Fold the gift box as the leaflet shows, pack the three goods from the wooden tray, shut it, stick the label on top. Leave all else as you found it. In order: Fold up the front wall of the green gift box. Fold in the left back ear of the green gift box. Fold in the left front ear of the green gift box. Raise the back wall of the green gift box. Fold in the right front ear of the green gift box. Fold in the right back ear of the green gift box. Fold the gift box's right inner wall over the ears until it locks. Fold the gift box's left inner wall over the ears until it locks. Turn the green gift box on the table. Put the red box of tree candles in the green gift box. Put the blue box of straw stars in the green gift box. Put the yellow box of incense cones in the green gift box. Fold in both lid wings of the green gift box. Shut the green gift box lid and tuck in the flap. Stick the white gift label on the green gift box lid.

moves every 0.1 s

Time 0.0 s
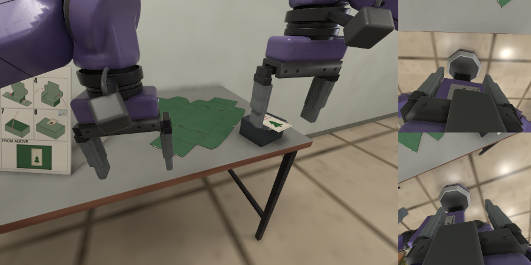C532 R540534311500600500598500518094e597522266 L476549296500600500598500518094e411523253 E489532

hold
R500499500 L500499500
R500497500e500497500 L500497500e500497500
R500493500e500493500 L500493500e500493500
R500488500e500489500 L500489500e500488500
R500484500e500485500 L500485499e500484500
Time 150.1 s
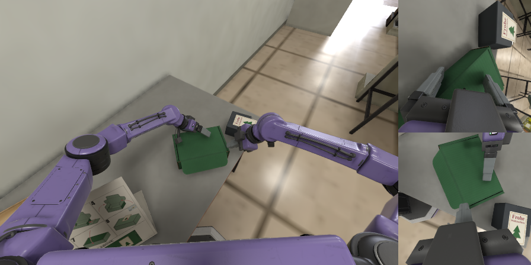C554 R535648338456588518502480598000e623586276 L506670369563577510570448451094e429595299 E497554

R506499539492507481500 L489465506
R505497538493507481500 L484449505502501503500e474467505
R504496534493506481500 L481449499502503505500e473466501
R503497523496505487500 L478464489504507509500
R502498512498502493500 L475480480505511513500
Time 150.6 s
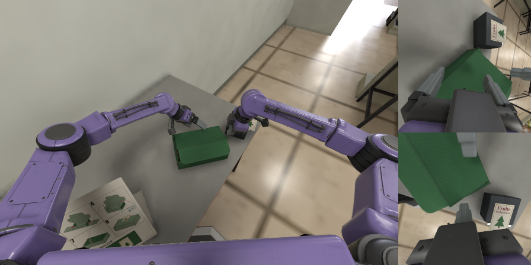C555 R537647353482598511507490599000e609584291 L500653368559580510572454448094e420583299 E497554

L474491475507513516500
R501500500 L473495472507514517500
L472495471507514517500
L471496471507514517500e482476493
L471495472507515517500e483478492
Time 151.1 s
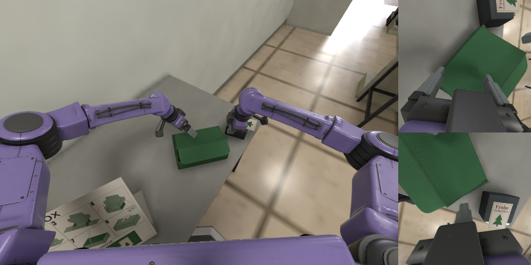C554 R537647354484598511507490599000e608584292 L488650357540591510568477430094e410570297 E497554

L472495472507515517500
L472495472507515517500
L472495472507514517500
L472495472507514517500
L473495474506513516500e488483490
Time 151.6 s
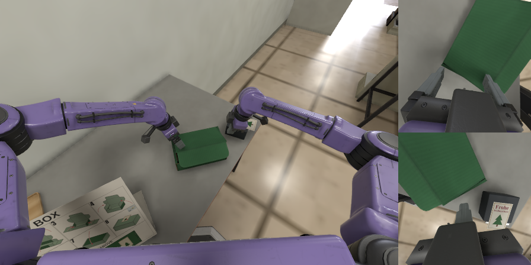C555 R537647354484598511507490599000e608583292 L476648345519597514554502416094e403560292 E497554

L481496482504509512500e492489493
L490498491502505506500e497495497
hold
hold
hold
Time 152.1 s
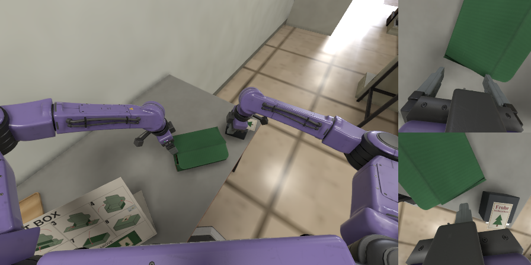C555 R537647354484598511507490599000e608583292 L471647340511598517546510412094e401557290 E497554

R505503491489504509526 L507499512496491491500
R511506482478508517500 L513497524493482482500
R516508477470511524500e513512485 L518496534490475475500
R517507476468511527500 L520495537490474472500
R516506476468511527500 L520494538490473472500e499528502
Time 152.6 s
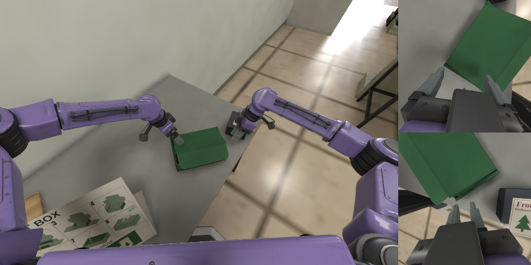C555 R542649347461591486516522596026e612587288 L476646350531594512566488426094e401563291 E497554

R514504477468511527500 L519494538490473472500
R510504478469510526500 L520496536491475474500
R506503481470510525500 L523501534492478477500
R500503484472510524500 L529509528494485483500
R494503487473509522500 L534518523497490490500
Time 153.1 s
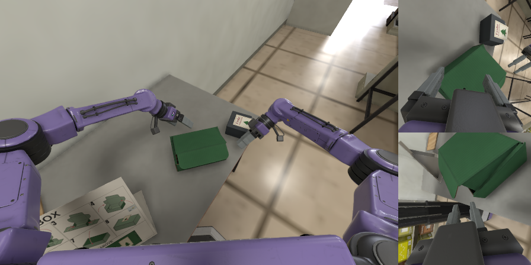C555 R546651338428556460513567573026e612593285 L486645365558580515576454455094e405574294 E497554

R489504489474509521500 L539524517499495495500
R486504490475508520500 L539527513
R484504491475508520500e479529499 L528520508
R485503492477508519500
R489502494484506514500
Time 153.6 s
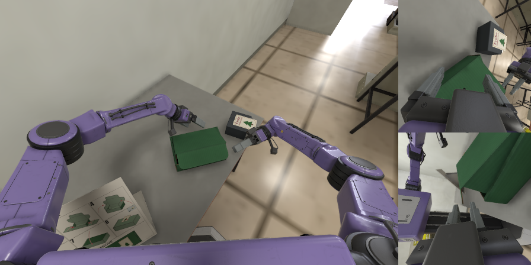C555 R540653334411515457495591542026e604604285 L499654370560578517576450459094e418581299 E497554

hold
hold
hold
L501500500
R497500499
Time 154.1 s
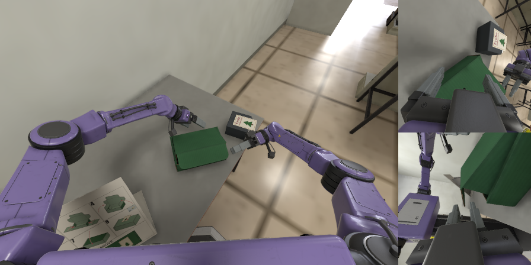C555 R539653333409507458490593536026e603607285 L499655370560578517576450459094e418581299 E497554

R481502491
R466503483500501500500
R468503484
R482501491
R494501497
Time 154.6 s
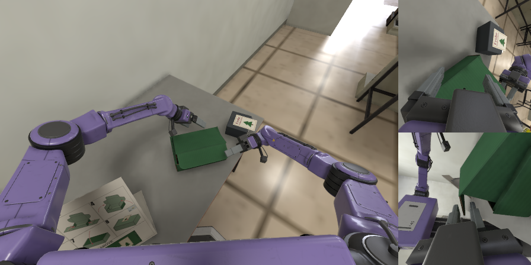C554 R529654329409507459491593536026e604608284 L499655370560578517576450459094e418581299 E497554

hold
hold
R500500500500500500474
hold
hold
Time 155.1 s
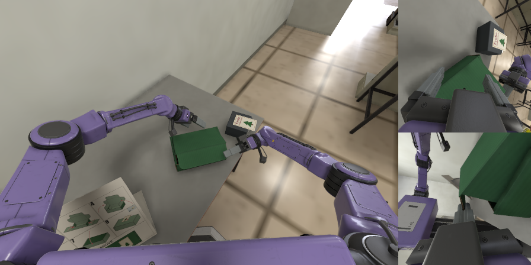C555 R529654329409507459491593536002e604608283 L499655370560578517576450459094e418581299 E497554

hold
R500500500
hold
R500499500
R500497501
R499494503499500499500
R499491504
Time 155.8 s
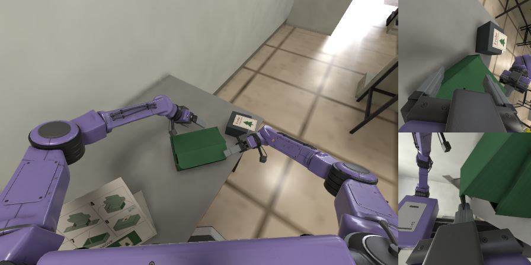C555 R529653329409506459491593535001e604607283 L499655370560578517576450459094e418581299 E497554

R499490504498500499500
R499490504
R499491504498500499500
R499494503
hold
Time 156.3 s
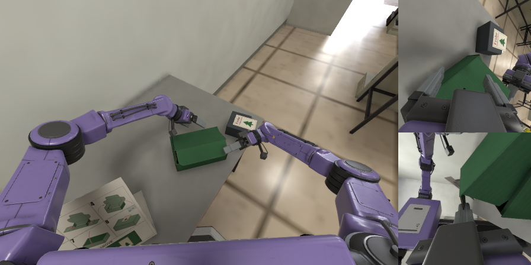C555 R528649331409506459491594533001e605606284 L499655370560578517576450459094e418581299 E497554

hold
hold
L504506497e501507499
L508512493500501500500
L511518489
R501500500501500500518 L511517489
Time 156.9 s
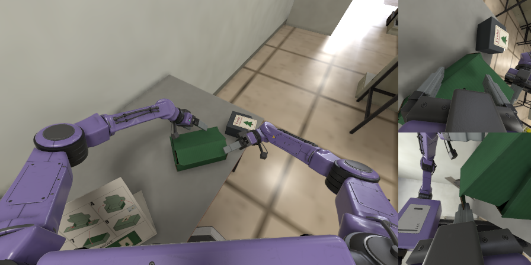C555 R528649331409506459491594533003e604606285 L502659368560578516576450458094e419584299 E497554

R504500502 L508512492
R511499505
R524498511 L501502499
R534497515502500499500
R528495509516495495500e508489501
